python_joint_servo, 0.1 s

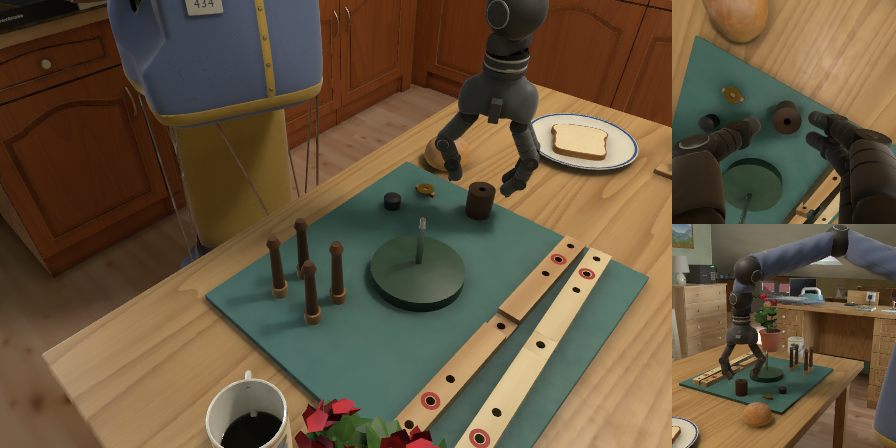R joints 113 -6 -105 95 -71 21 144, 626 276 91, -1 0 -100, 67 74 0, 62, tips 0 -43 176, 15 42 178, -15 42 178. Torso joints 511. Camera 1164 -198 577, -70 28 -65, 39 92 -2
arm.servo_j([1.967, -0.099, -1.828, 1.661, -1.235, 0.368, 2.510])
arm.gripper.move(0.062)
arm.move_thumb(0.000, -0.043, 0.176)
arm.move_index(0.015, 0.042, 0.178)
arm.move_middle(-0.015, 0.042, 0.178)
torso.move(0.511)

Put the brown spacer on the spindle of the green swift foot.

arm.servo_j([1.964, -0.099, -1.828, 1.663, -1.232, 0.362, 2.511])
